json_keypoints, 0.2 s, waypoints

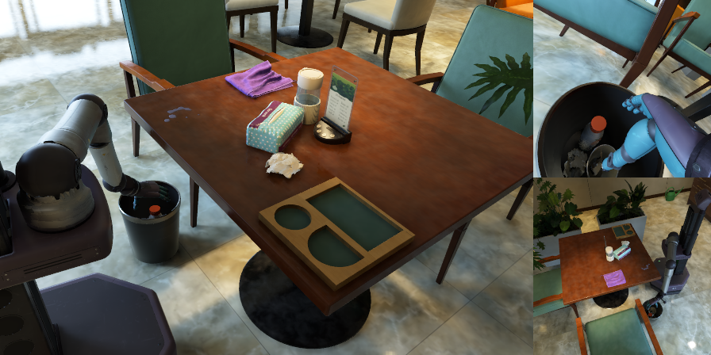R 354 504 267, 7 20 -98, 99 13 9, 96, tips 15 -12 123, 21 106 124, 4 106 125, -13 107 122, -28 105 102. Base. Camera 86 -814 1402, 40 68 -61, 88 -46 7
{"arm": {"points": [345.6, 479.9, 383.8, 296.3, 496.8, 261.1, 410.8, 511.8, 272.0], "thumb": [15.0, -12.0, 122.8], "index": [20.8, 105.7, 123.9], "middle": [4.3, 106.2, 125.0], "ring": [-12.6, 106.9, 121.8], "little": [-28.1, 104.6, 102.0]}, "base": [0.0, 0.0, 0.000]}

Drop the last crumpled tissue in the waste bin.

{"arm": {"points": [345.8, 480.8, 398.9, 296.6, 497.4, 276.1, 411.1, 512.1, 287.0], "thumb": [15.0, -10.0, 123.8], "index": [20.8, 102.7, 124.9], "middle": [4.3, 103.2, 125.0], "ring": [-12.6, 103.9, 121.8], "little": [-28.1, 102.7, 103.1]}, "base": [0.4, -0.3, 0.000]}
